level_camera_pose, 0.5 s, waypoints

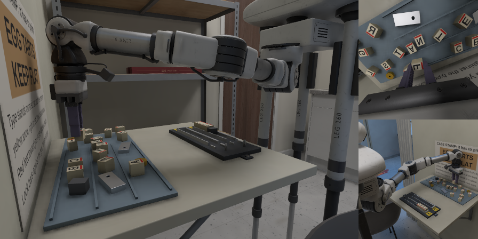R -254 123 508, -1 100 0, 25 0 -97, 25. Base. Camera 194, 0 20 98, 100 2 0
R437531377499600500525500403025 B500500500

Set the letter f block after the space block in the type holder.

R464529386499600500570500429015
